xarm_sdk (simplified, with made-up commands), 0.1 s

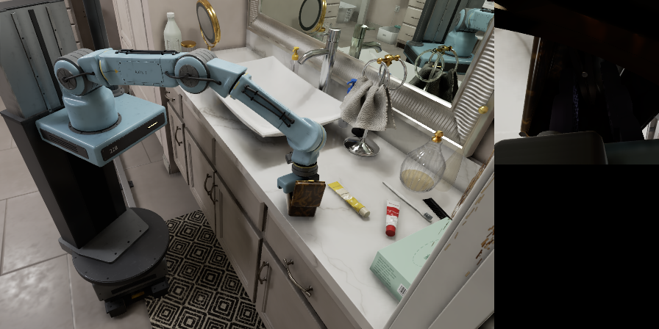R 789 77 862, 14 -10 -98, -50 -86 1, 20. Base. Camera 949 -583 1489, -36 70 -62, 87 49 4
arm.set_servo_cartesian([788.7, 77.2, 862.4, 179.1, -10.1, -30.0])
arm.set_gripper_position(233)
base.move(0.0, 0.0, 0.0)

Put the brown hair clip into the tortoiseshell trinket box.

arm.set_servo_cartesian([788.7, 77.2, 872.5, 179.1, -10.1, -30.0])
base.move(-0.1, 0.1, 0.0)
